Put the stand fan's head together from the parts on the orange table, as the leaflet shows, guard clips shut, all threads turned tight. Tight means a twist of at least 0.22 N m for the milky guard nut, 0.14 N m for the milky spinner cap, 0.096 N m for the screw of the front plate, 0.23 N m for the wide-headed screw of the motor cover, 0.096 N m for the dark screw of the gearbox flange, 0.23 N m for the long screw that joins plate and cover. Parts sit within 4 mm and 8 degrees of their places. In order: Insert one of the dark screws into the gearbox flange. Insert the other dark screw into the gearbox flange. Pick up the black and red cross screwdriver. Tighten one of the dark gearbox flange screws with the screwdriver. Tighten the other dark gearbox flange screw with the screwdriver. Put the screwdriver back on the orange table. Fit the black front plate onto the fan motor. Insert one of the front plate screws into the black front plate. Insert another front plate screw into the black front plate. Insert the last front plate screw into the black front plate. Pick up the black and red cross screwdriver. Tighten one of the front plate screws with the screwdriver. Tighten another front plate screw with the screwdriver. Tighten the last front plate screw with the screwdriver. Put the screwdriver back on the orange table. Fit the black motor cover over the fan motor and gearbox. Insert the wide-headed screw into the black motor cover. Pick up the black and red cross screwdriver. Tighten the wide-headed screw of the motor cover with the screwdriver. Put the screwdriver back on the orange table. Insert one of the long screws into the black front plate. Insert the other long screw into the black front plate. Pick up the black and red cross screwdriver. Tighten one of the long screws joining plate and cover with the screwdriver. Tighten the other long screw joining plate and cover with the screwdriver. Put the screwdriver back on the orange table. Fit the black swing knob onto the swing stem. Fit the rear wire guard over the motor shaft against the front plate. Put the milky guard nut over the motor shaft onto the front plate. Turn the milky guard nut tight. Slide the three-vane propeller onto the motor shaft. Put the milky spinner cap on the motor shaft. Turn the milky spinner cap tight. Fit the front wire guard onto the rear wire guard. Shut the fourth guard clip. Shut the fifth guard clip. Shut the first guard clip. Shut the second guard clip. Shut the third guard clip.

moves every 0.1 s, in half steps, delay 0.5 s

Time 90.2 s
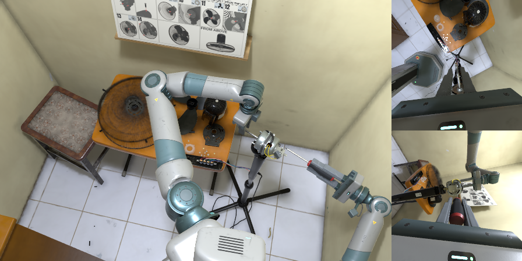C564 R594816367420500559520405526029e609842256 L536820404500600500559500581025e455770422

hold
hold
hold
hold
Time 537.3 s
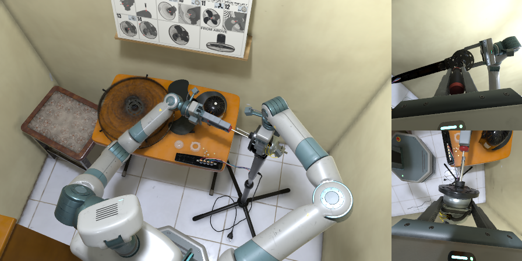C564 R555823390502600499552500585082e584746311 L523827409587497450490401488030e400857395

L493500503427502542500
L494500501397502559500
L496498500383504566500
L497498498377504569500
L498498499377504569500
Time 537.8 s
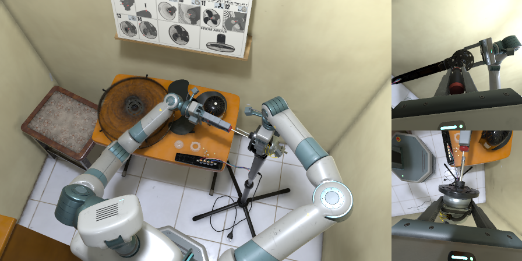C564 R555823390502600499552500586082e584746312 L523827410587497450492401492030e400857395

L499500497376504571500
L498500499374504570500
L497500498374504570500
L497498498374504570500
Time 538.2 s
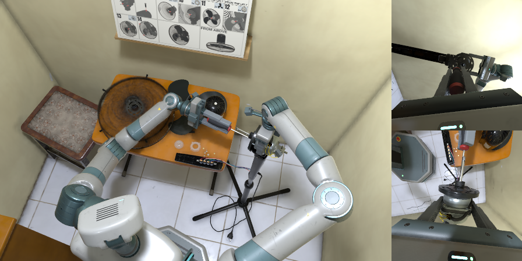C564 R555823390502600499552500586082e584746312 L522828410587497451525416548030e396854398

L498498499376504571500
L499498497376504571500
L499498497376504571500
L497498498376504571500
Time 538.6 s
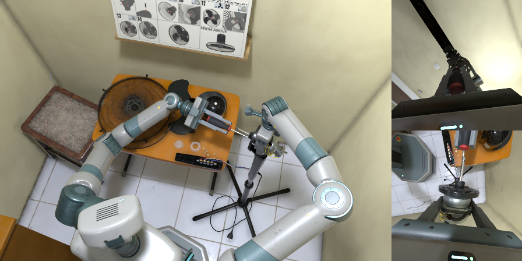C564 R555823390502600499552500586082e584746312 L522828410587497450548478585030e391849402

L497498498373504572500e480450532
L497496498380504567500
L499498497413502549500
L502498497450502530500
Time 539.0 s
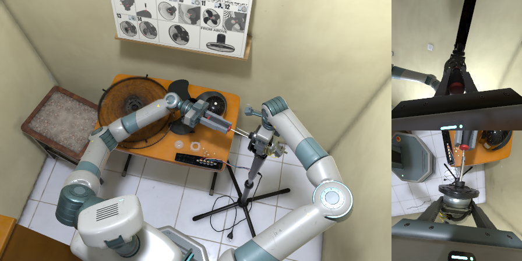C564 R555823390502600499552500586082e584746312 L522828410587497450543553573030e388843407

L507498493
L510498492499500502500
L510498492536498480500
L509498494575496459500
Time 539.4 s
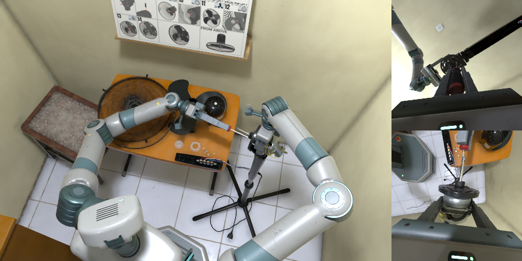C564 R555823390502600499552500586082e584746312 L522828410587497450516596523030e385836411

L509498494605496441500
L508500495620496433500
L508500495624496429500
L508500495625494427500
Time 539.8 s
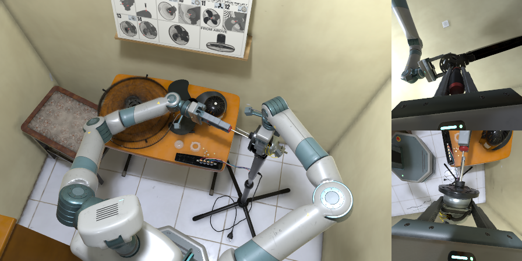C564 R555823390502600499552500586082e584746311 L523828409587497450513597518030e385835412

L508498495627494428500
L509498494628494427500
L509498494628494427500
L509498494628496427500
